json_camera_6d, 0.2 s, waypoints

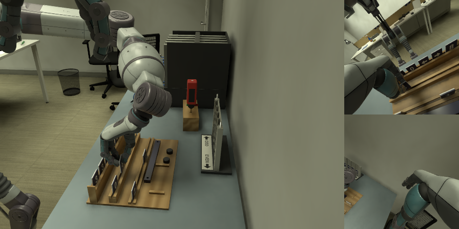R -170 -104 394, 0 88 47, 100 4 -7, 119, tips 21 -14 152, 30 130 154, 6 130 155. L -168 144 893, 1 88 47, 100 1 -3, 0, tips 21 -48 153, 30 -69 154, 6 -68 154. Base. Camera 1433, 0 -88 -47
{"right": {"position": [-0.170, -0.104, 0.394], "rotation": [0.084, -0.469, 0.879, 0.996, 0.039, -0.074], "gripper": 0.119, "thumb": [0.021, -0.014, 0.152], "index": [0.030, 0.130, 0.154], "middle": [0.006, 0.130, 0.155]}, "left": {"position": [-0.168, 0.144, 0.893], "rotation": [0.033, -0.469, 0.882, 0.999, 0.009, -0.033], "gripper": 0.000, "thumb": [0.021, -0.048, 0.153], "index": [0.030, -0.069, 0.154], "middle": [0.006, -0.068, 0.154]}, "base": [0.000, 0.000, 0.000]}

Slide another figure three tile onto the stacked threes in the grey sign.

{"right": {"position": [-0.170, -0.105, 0.395], "rotation": [0.084, -0.468, 0.880, 0.996, 0.039, -0.074], "gripper": 0.119, "thumb": [0.021, -0.014, 0.152], "index": [0.030, 0.130, 0.154], "middle": [0.006, 0.130, 0.155]}, "left": {"position": [-0.150, 0.123, 0.896], "rotation": [-0.120, -0.465, 0.877, 0.993, -0.060, 0.104], "gripper": 0.000, "thumb": [0.023, -0.062, 0.148], "index": [0.030, -0.060, 0.151], "middle": [0.006, -0.063, 0.152]}, "base": [0.000, 0.000, 0.000]}
